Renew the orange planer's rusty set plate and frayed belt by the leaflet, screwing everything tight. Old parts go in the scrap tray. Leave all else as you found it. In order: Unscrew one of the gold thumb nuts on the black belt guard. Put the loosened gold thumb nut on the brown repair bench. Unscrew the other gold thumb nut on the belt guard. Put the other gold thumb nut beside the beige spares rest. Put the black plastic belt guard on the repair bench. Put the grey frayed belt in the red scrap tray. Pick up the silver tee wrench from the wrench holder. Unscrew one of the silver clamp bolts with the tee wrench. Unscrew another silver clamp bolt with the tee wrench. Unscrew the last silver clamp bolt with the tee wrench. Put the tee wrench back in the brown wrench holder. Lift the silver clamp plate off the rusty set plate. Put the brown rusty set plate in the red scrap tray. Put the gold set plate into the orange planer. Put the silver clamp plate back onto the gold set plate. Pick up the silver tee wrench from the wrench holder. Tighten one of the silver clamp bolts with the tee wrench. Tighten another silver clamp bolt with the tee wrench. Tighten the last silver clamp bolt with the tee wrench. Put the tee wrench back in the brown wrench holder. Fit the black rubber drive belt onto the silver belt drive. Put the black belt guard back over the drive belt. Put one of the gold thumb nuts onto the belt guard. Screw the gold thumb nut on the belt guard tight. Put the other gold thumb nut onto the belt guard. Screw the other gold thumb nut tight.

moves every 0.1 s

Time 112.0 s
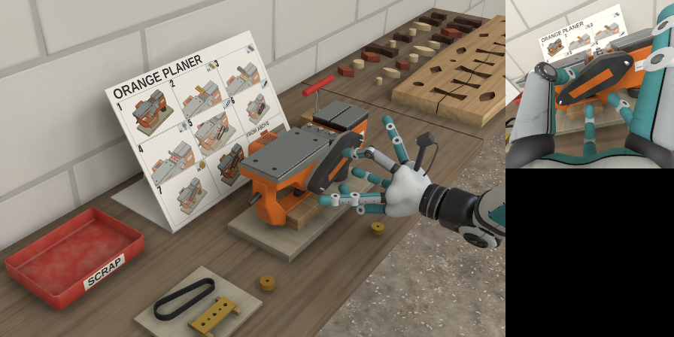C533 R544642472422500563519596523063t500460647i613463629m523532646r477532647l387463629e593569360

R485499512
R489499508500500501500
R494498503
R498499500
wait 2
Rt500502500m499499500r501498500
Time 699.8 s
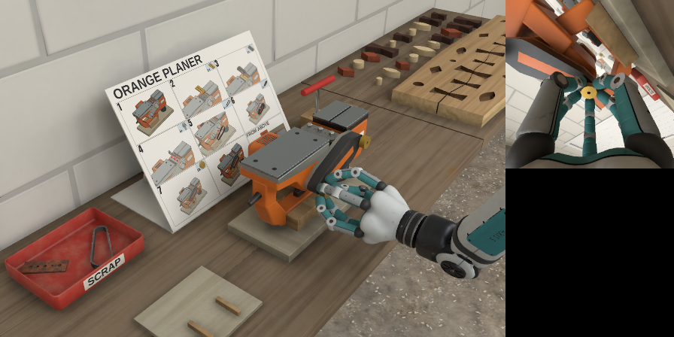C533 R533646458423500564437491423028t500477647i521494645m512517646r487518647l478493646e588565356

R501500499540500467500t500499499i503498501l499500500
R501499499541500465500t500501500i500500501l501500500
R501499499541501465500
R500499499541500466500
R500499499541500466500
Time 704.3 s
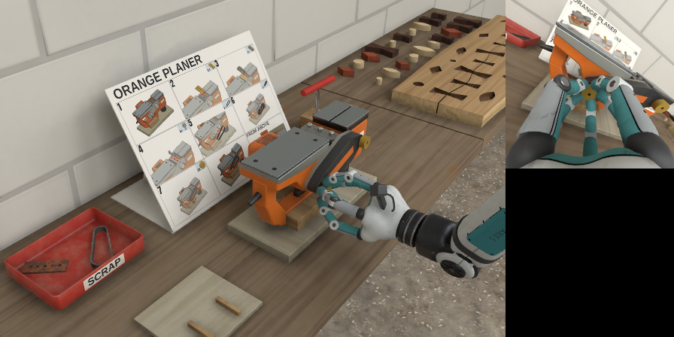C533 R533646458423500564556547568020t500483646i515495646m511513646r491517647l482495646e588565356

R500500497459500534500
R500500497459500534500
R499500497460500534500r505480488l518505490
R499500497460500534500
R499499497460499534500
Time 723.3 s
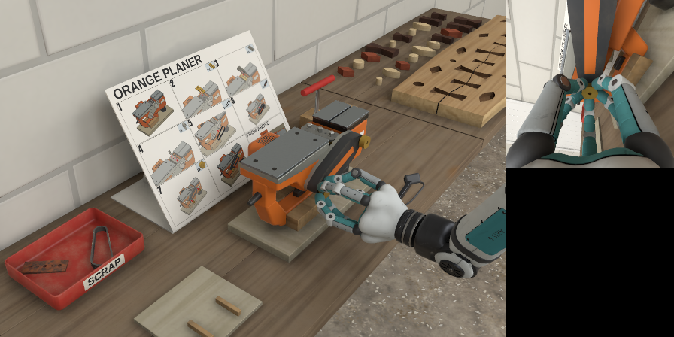C533 R532646458423500563463581454019t500481647i518495646m511514647r490513646l484495646e588565356

Rt500522487i472508481m482476480r516479482l526508481
Rt500524485i469509478m480474477r518477479l529509478
hold
Ri469509477
R501500499500500501500
R501500499496500504500
R501499499491500507500
R501499499489499509500
R501500499489499509500
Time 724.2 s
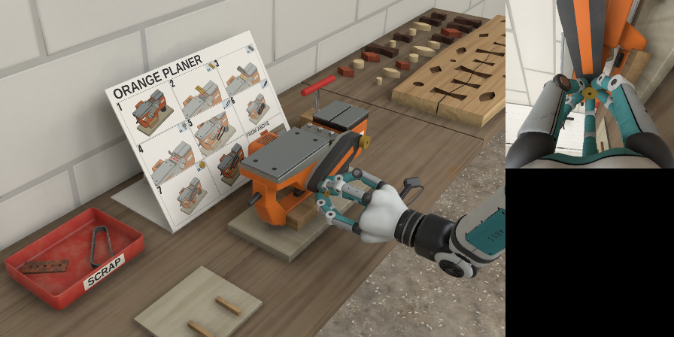C533 R532646458423500563456573447019t500482647i517494646m512513647r491514646l484496646e588566357

R501500498489500509500m478476477l530506479
R501499498489500509500i471512478l531504478
R501499498489500509500m477477477l531502478
R501499498489500509500i472515478m475478477r514475479l532501478
R501499498493500506500m474479477r513474479l532499478
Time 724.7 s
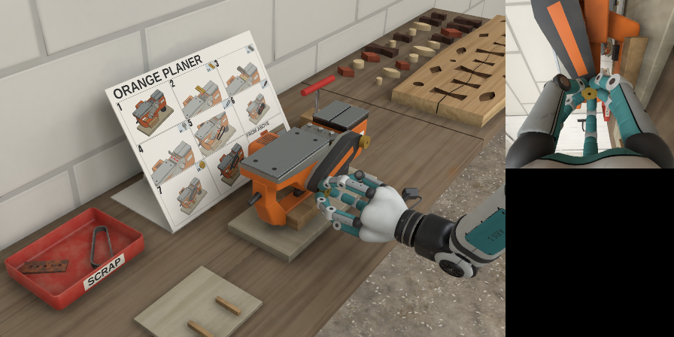C533 R532646458423500563446553434019t500482647i515490646m514510646r494515645l483499646e588566357

Ri473517478m473480477r512473480l532498478
Ri473518478r511473480l532496478
hold
R502499498499500501500i473520478m478477477r510473480l533495478
R502499498495500504500
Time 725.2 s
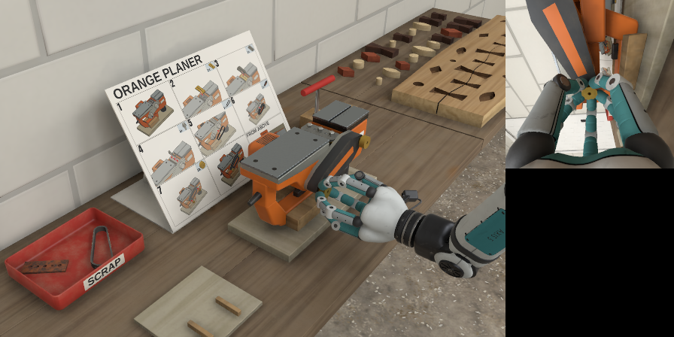C533 R532646458423500563445551433018t500482647i516490646m509514646r494515645l483498646e588565357

R501499499491500508500t501525485i474521478l533494478
R501500499489500510500r509472480
R502500498489500509500
R502500499492499506500i474522478l533493478
hold
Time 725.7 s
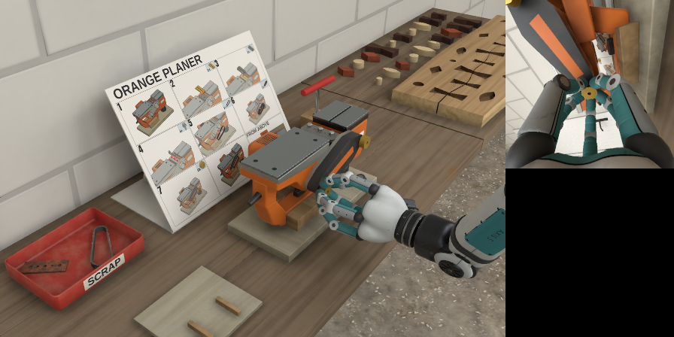C533 R532646458423500563440532427018t500481647i516491646m509514646r492514645l483497646e588566357

hold
R501500498495500504500t501525484i474523477m480476478r509472480l534493477
R501500498490500508500
R501500499488500510500
R502500499489500509500
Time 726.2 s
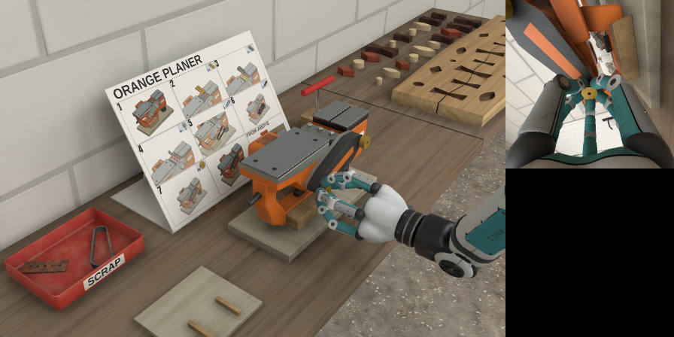C533 R532646458423500563438519424018t500481647i517492646m509514646r491513645l483496646e588566357

R502500499492500506500
Rt501525484i474524477m481475478r509472480l534493477
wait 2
Rt500513493i485513490m489487491r506486492l520498490
Rt500501500i499500500m499500500r501500500l500501500
R501500499t500499500i500499500m500501500r500501500l500499500
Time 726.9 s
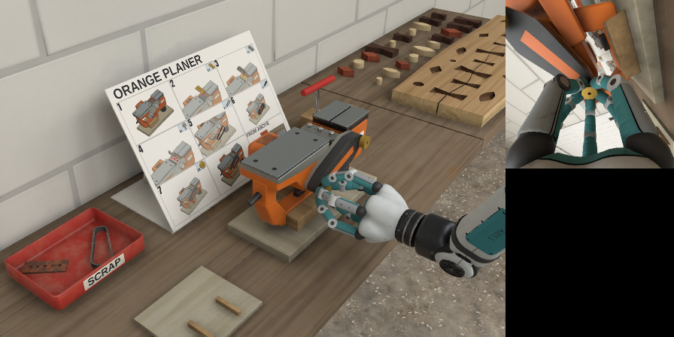C533 R532646458423500563437512423020t500481647i517492647m510514647r491515646l482497647e588565356

Ri501500499l500499499
Rt500499499i501501499m500500499r500499499l501498499
Ri501501499m500500499r499500499l500498499
Rt500496499i505500500m503504499r497503499l497497499
R501499499t500492499i509499500m506507499r493507499l493495499
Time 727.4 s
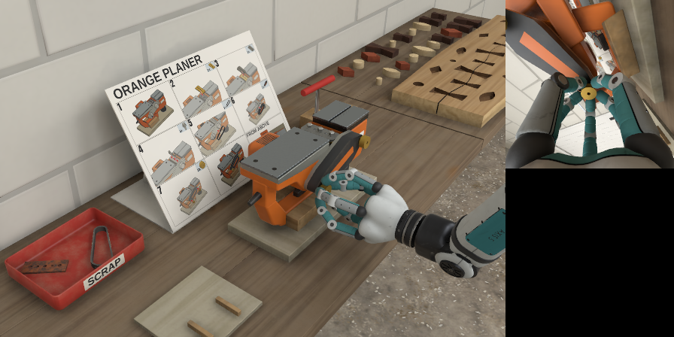C533 R532646458423500563437511423025t500478647i519492646m511516646r490517645l479495646e588566357

Rt500490500i511498501m507509501r491510501l489493500
Rt500490500i511498501m508510501r492510502l488495501
Rt500490500i511497500m507510501r493509501l489496501
Ri507498500l494498501
Rm503504500l497499500
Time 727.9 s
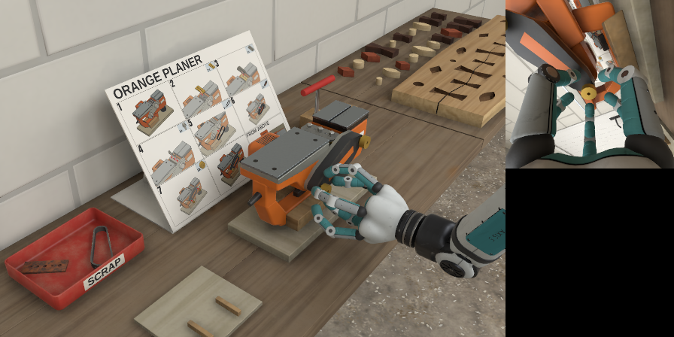C533 R532646458423500563437510423057t500463646i534488647m521529647r479529646l465488647e588565357

Rt500499500
hold
hold
R503499497
R509499492
R518498485
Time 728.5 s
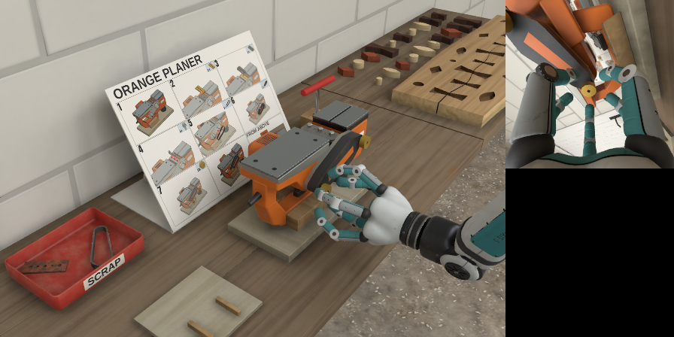C533 R534646457423501563437511423060t500462647i536488647m522531647r478531646l464488647e589565356

R527498477
R534499471
R537499469
R532499473
R522499481
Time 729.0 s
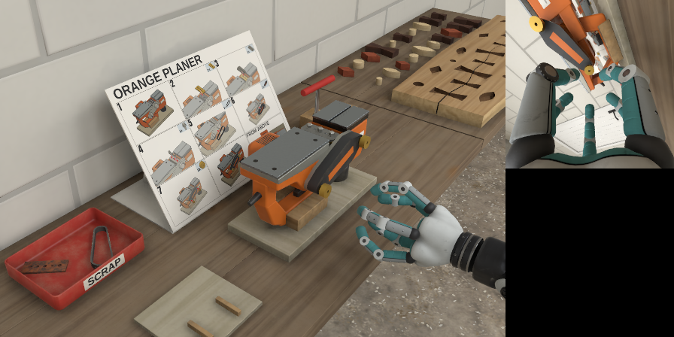C533 R552646442423500564437510423060t500462647i536488647m522531647r478531646l464488647e596560349

R512499489
hold
R501500499
hold
hold
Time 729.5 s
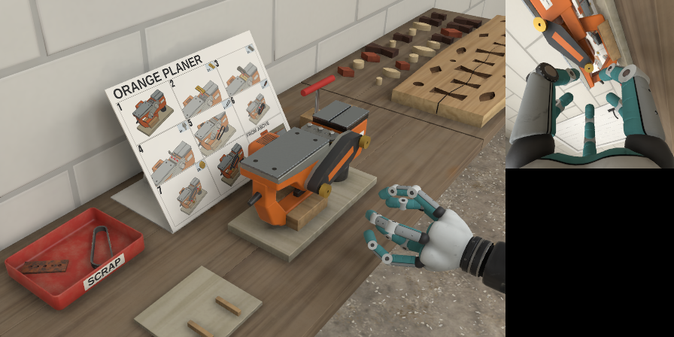C533 R554646441423500563437510423060t500462647i536488647m522531647r478531646l464488647e598559348

hold
hold
hold
hold
hold
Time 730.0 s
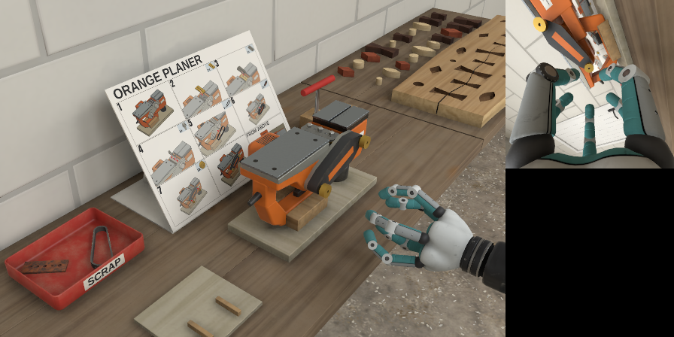C533 R554646441423500563437510423060t500462647i536488647m522531647r478531646l464488647e598559348

hold
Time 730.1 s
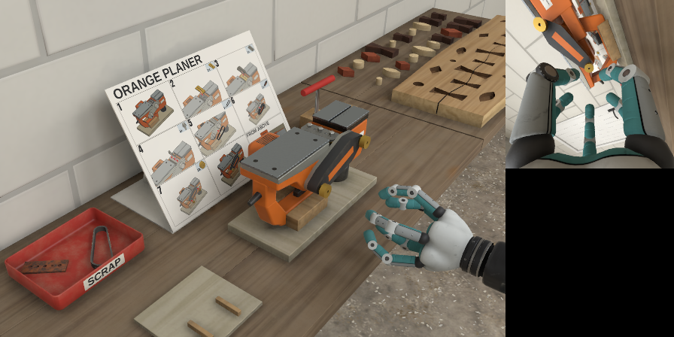C533 R554646441423500563437510423060t500462647i536488647m522531647r478531646l464488647e598559348

R501499499
done
